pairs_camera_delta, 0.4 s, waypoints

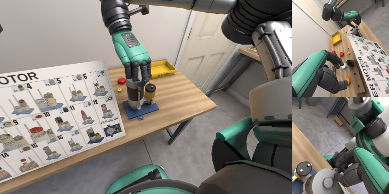R -25 -58 324, -6 67 74, 64 59 -49, 16, tips 15 31 124, 24 62 125, 6 62 125, -10 41 66, -21 39 60. L -369 -133 203, -6 66 75, -83 38 -40, 41, tips 15 -19 124, 24 -75 126, 6 -75 126, -10 -40 66, -21 -39 59. Base. Camera 421, 5 -67 -74

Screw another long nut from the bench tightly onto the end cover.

R: position x=+0 y=+0 z=+1 rotation rx=+0.1 ry=+0.2 rz=+0.1 grip=-3 thumb thumb_x=+0 thumb_y=+2 thumb_z=+0 index index_x=+0 index_y=-3 index_z=+0 middle middle_x=+0 middle_y=-2 middle_z=+0 ring ring_x=+0 ring_y=+0 ring_z=+0 little little_x=-1 little_y=+0 little_z=+0 | L: position x=+1 y=-1 z=+1 grip=-1 thumb thumb_x=+0 thumb_y=+0 thumb_z=+0 index index_x=+0 index_y=+0 index_z=+0 middle middle_x=+0 middle_y=+0 middle_z=+0 ring ring_x=+0 ring_y=+0 ring_z=+0 little little_x=-1 little_y=+0 little_z=+0 | base forward=+0 left=+0 turn_left=+0.0
